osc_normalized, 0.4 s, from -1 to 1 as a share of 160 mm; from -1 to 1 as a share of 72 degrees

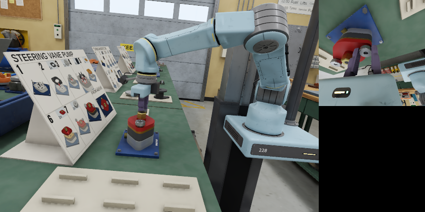R 220 -507 101, 0 0 -100, -96 28 0, 27. Camera 906 -478 312, -96 3 -28, 0 100 9

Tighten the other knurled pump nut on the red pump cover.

[-0.004, 0.005, 0.000, 0.003, 0.003, -0.006, 1.00]
